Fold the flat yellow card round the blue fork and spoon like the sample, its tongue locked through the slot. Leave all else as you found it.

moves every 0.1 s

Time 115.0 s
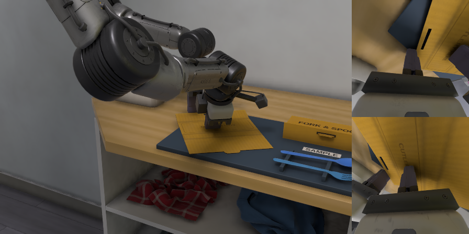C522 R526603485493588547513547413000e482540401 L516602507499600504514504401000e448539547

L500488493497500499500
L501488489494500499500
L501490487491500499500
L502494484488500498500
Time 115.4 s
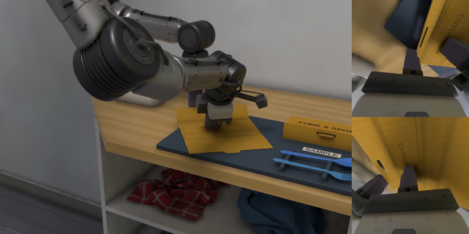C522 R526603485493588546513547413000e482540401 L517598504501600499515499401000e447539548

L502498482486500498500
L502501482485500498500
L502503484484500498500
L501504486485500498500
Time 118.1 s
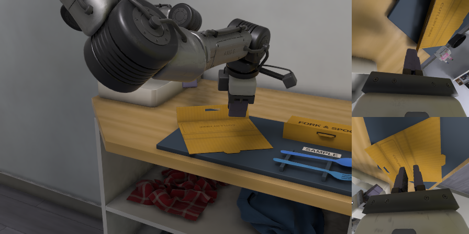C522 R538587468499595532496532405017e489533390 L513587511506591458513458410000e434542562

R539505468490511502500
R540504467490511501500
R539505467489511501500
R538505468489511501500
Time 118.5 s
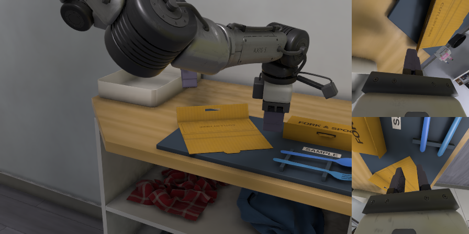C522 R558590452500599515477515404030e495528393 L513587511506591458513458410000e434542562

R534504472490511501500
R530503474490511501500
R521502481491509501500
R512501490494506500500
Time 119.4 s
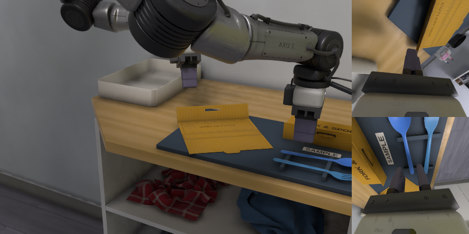C522 R570591442500600500461500408030e503523401 L513587511506591458513458410000e434542562

R509516496500501500500
R510521496
R509522497500501499500
R505518498
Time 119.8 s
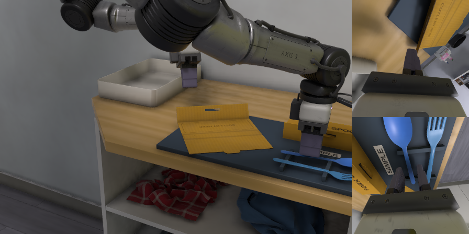C522 R573599440500600500460500408030e504522409 L513587511506591458513458410000e434542562

R501511499
R500505500
hold
hold
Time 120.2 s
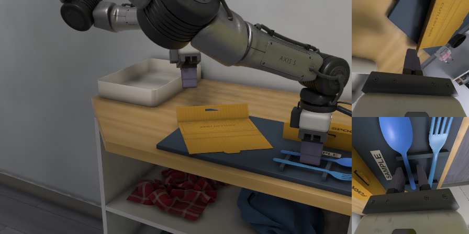C522 R574602440500600500460500408030e505522412 L513587511506591458513458410000e434542562

R500500500500500500479
hold
hold
hold
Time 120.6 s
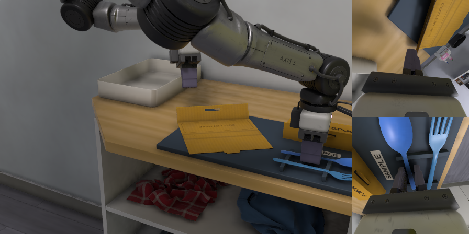C522 R574602440500600500460500408020e505522412 L513587511506591458513458410000e434542562

hold
hold
R500499500
R500493500
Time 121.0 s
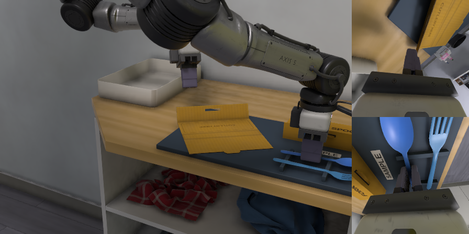C522 R574602440500600500460500409010e505522412 L513587511506591458513458410000e434542562

R500487500
R500485499
R500488500
R500493500
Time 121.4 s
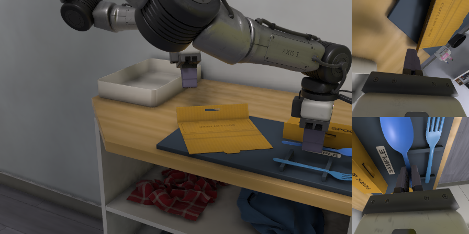C522 R574597440500600500460500408010e504522407 L513587511506591458513458410000e434542562

hold
hold
hold
R498490502
R494480506500499500500e499497484
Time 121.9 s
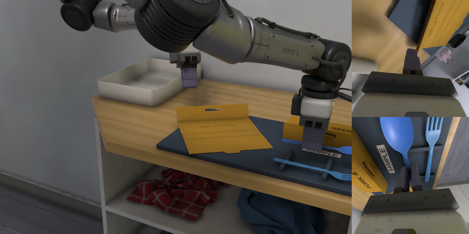C522 R573594440500600500460500409010e504522405 L513587511506591458513458410000e434542562

R481481516500495500500e495501481
R468488527500490500500
R460495534500487501500
R459499536500486501500
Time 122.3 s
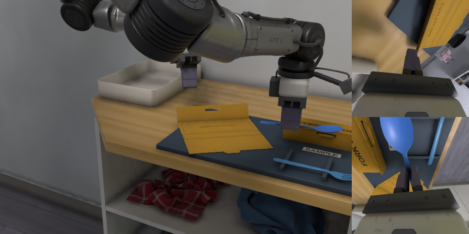C522 R561588450500600500472500404010e501524399 L513587511506591458513458410000e434542562

R460500536500486500500
R460501535500486500500
R460501535500487501500
R460501535500487501500
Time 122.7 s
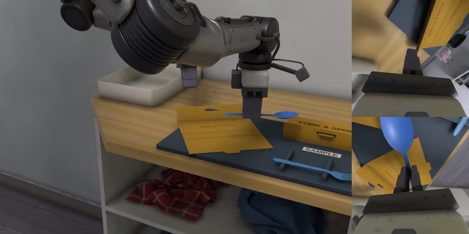C522 R544588466500600500492500400010e496529401 L513587511506591458513458410000e434542562

R460501535500487500500e495507511
R461504534500487500500
R469515527500489500500
R477526520501492501500
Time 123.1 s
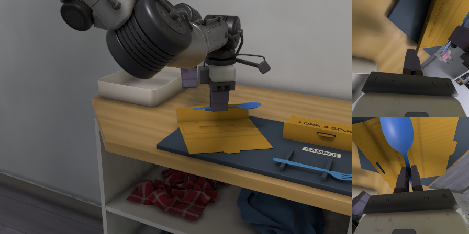C522 R528591480500600500511500401010e493533407 L513587511506591458513458410000e434542562

R488529510
R496526503500499500500
R500519500
R501511500
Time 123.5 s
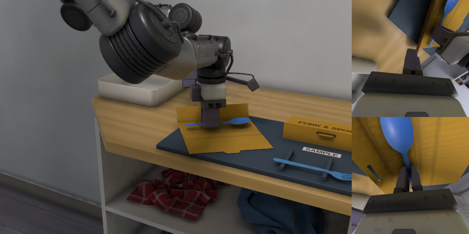C522 R525603483500600500515500401010e490536412 L513587511506591458513458410000e434542562

R500505500
hold
hold
hold
R500500500500500500512
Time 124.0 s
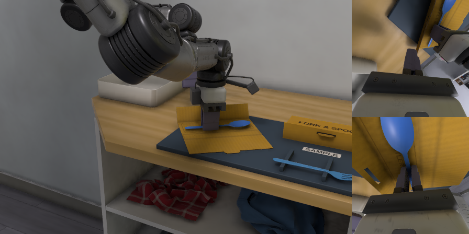C522 R525604483500600500515500401010e490536412 L513587511506591458513458410000e434542562

hold
hold
hold
hold
hold
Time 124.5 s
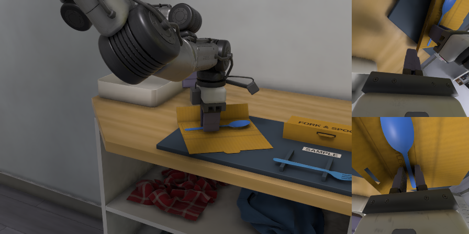C522 R525604483500600500515500401022e490536412 L513587511506591458513458410000e434542562

R500493500
R500483500
R504472495500503500500
R511465486500507500500
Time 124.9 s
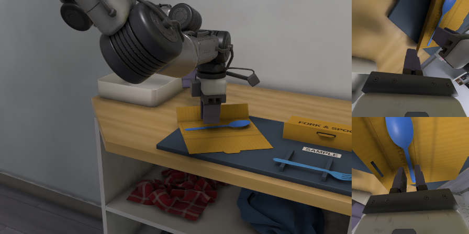C522 R525597482500600500513500401022e491535409 L513587512506591458513458410000e434542562

R519470475500510500508
R526485465500512500500e507489475
R530498459500513500500
R532502457500513500500
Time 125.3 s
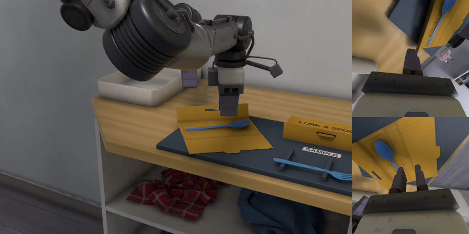C522 R536589468500600500496500400028e494531399 L513587511506591458513458410000e434542562

R532503458500513500500
R532503459500513500500
R532503458500513500500
R532502458500513500500
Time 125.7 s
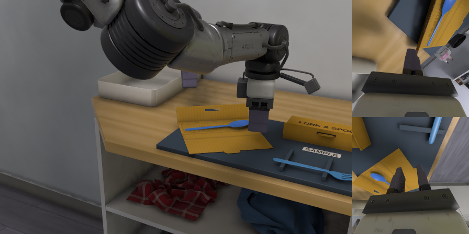C522 R548590452500600500478500402030e494528391 L513587511506591458513458410000e434542562

R530502461500513500500
R527502465499513500500
R520502473499511500500
R513501482500509499500e504495496
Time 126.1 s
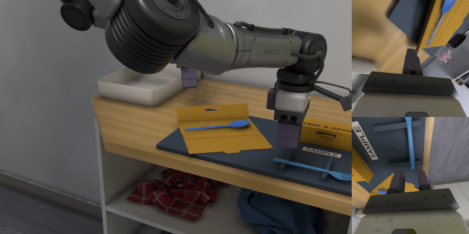C522 R561591435499600500458500409030e496525389 L513587511506591458513458410000e434542562

R507500491500506499500
R503500496
R500500500
hold
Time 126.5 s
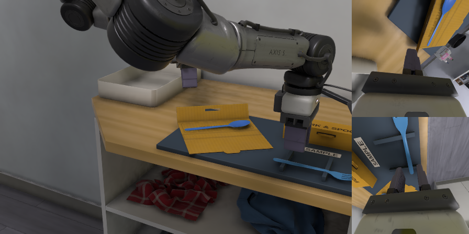C522 R563591432500600500453500412030e497524388 L513587511506591458513458410000e434542562

hold
R505508498
R510516496500501500500
R511521496
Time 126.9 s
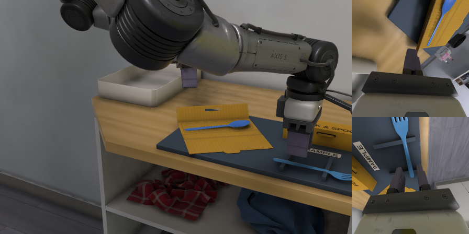C522 R565595431500600500453500412030e498524391 L513587511506591458513458410000e434542562

R509521497500502500500
R505517498
R502511499
R500505500
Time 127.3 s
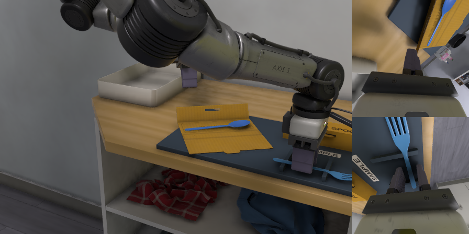C522 R567602430500600500451500413030e499525397 L513587511506591458513458410000e434542562

hold
hold
R500500499500500500480
hold
hold
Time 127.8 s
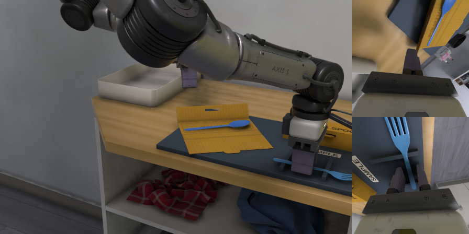C522 R567602430500600500451500413030e499525397 L513587511506591458513458410000e434542562

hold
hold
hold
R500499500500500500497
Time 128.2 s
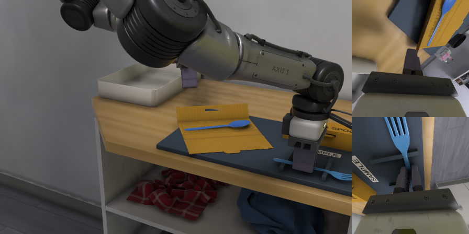C522 R567602430500600500451500413011e499525397 L513587511506591458513458410000e434542562

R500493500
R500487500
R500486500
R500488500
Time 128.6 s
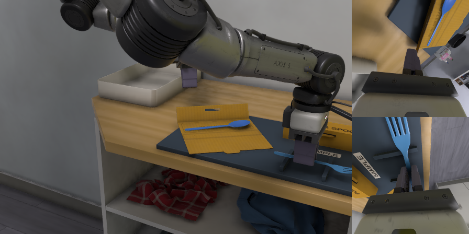C522 R567598430500600500451500413010e499525394 L513587511506591458513458410000e434542562

R500493500
hold
R500500501500500500507
hold
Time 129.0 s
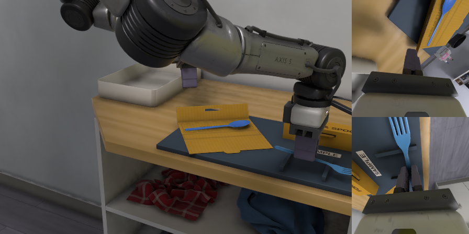C522 R567596430500600500451500413010e499524393 L513587511506591458513458410000e434542562

R500500500
hold
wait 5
R499490502
R496480506500499500500
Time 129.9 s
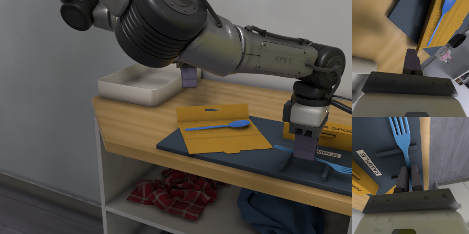C522 R567595431500600500451500413010e499524393 L513587511506591458513458410000e434542562

R486481519500493500500
R476487532500488500500
R470494541500486501500e496505503
R469499542500485501500e498505507
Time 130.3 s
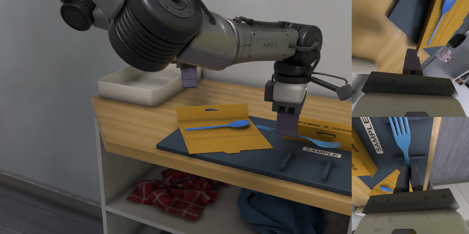C522 R558588443500600500465500406010e497525391 L513587511506591458513458410000e434542562

R470500541500485500500
R469501541500485500500
R469501541500485501500
R469501541500485501500
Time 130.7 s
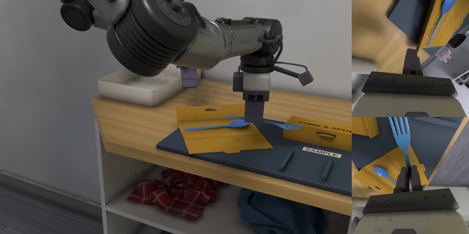C522 R545589461500600500487500401010e496529397 L513587511506591458513458410000e434542562

R470500541501485500500
R470501541501485500500
R469502541500485500500
R471504539500486500500
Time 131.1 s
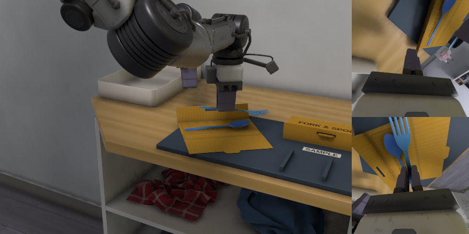C522 R533589477500600500507500400010e494532407 L513587511506591458513458410000e434542562

R477514532500489500500e497505524
R484526522500492500500e495505521
R492529511500496500500
R497526503
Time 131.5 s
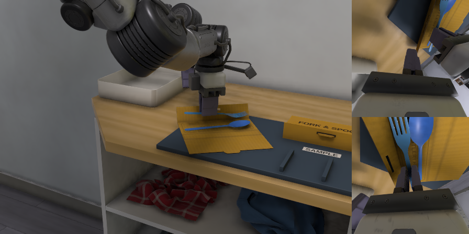C522 R524597489500600500523500403010e492535416 L513587511506591458513458410000e434542562

R500518500
R500510500
R500505500
hold
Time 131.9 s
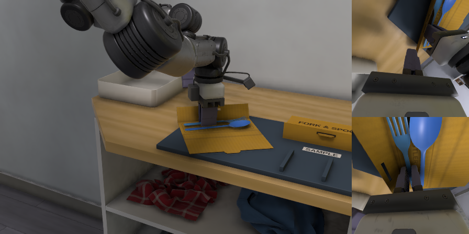C522 R524604489500600500523500403010e490536418 L513587511506591458513458410000e434542562

hold
hold
R500500500500500500510
R500500500500500500508
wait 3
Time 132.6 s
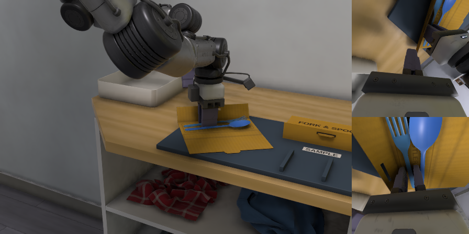C522 R524604489500600500523500403018e490536418 L513587511506591458513458410000e434542562

hold
R500494500
R500485499
R501480491500501500500 L501500498
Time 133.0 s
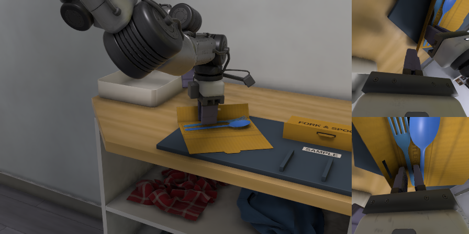C522 R523601489500600500523500403018e491536417 L513587511506591458513458410000e434542562

R501479478 L501501494498500500500
R500484466499502500482 L502503488497500499500
R499494458 L503505481496500499500
R498501455499501500500e496495459 L504506475495501499500
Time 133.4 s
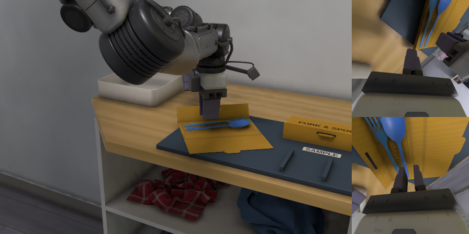C522 R523594476501600499521499402018e491534403 L514588507507589455513454412000e435542559

R499503455499502500500e496493460 L504507471495501499500
R499502455 L505512472495500500500
R499502456499502500500 L504517475495499500500
R499507460 L503521479495500499500
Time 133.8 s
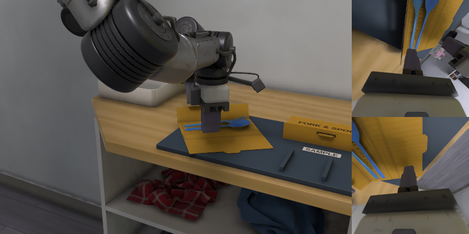C522 R523595459501600498519498402000e488531386 L516592496507585449512448415000e437544550

R499513469499502500500 L502523485495500499500
R499517481 L501521491495500499500
R500519492500502500500 L501518496496500499500
R500517498 L501513498496500499500
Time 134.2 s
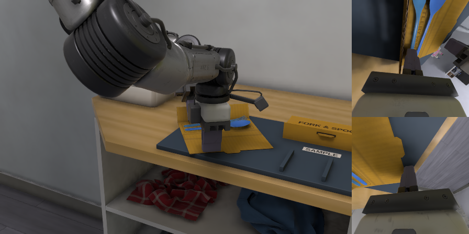C522 R523601447501600497516497401000e485531380 L516601490508581442511442420000e438545544

R500511500499501500500 L500509499497500499500
R500505500 L500507500
R500503500 L500507500500499500500
hold
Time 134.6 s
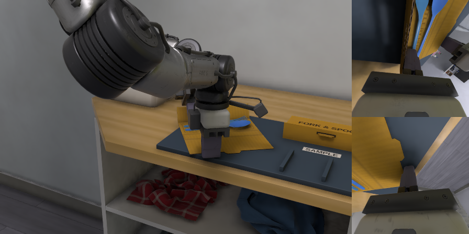C522 R523604447500600497515496401000e484532381 L517603489509579439511438422000e438545543

hold
hold
R501502502
R501501504
R501501505
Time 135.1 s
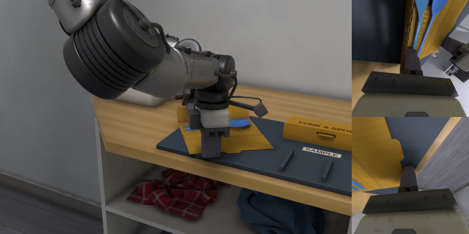C522 R523604447500600496514496401000e485532382 L517603489509578439511438422000e438545544

R501501506
R501499505
R501496504
R501490502
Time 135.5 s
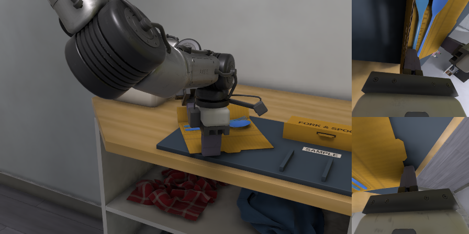C522 R523604448500600496514496401000e485532382 L517603489509578439511438422000e438545544

R500485503501500500500
R500480506505500500500
R499478509509500501500
R499479514513500502500
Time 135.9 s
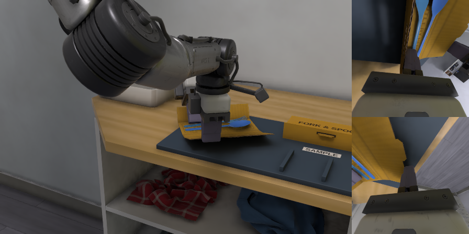C522 R522595450499600504514504401000e485530379 L517603489509579439511438422000e438545544

R498484519517500503500
R497500525519500503500
R496518528519500502500
R495524529515500502500
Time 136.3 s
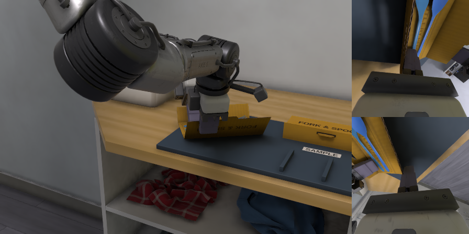C522 R522594458497597525514525404000e482531378 L517603490509579439511438422000e438545544

R501502500500500500510 L500500500500500500500
R500501500500500500505
R500500501
hold
